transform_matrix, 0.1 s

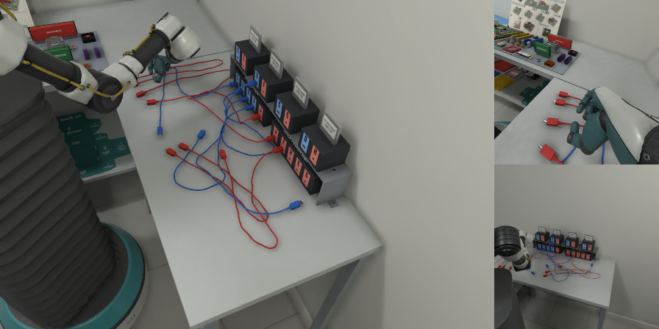R 507 -123 55, -32 25 -91, 57 82 2, 9, tips 18 30 106, 18 64 108, 6 43 74, -10 40 66, -22 39 60. Base. Camera -292 -871 825, 60 28 -75, 48 -88 6
matrix: -0.753 0.573 -0.323 0.507 0.515 0.819 0.254 -0.123 0.410 0.025 -0.912 0.055; gripper: 0.009; thumb: 0.018 0.030 0.106; index: 0.018 0.064 0.108; middle: 0.006 0.043 0.074; ring: -0.010 0.040 0.066; little: -0.022 0.039 0.060
base: 0.000 0.000 0.000

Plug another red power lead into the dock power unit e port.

matrix: -0.814 0.463 -0.350 0.506 0.413 0.886 0.213 -0.111 0.408 0.029 -0.912 0.038; thumb: 0.018 0.029 0.107; index: 0.018 0.064 0.107; middle: 0.006 0.043 0.075; little: -0.021 0.039 0.060
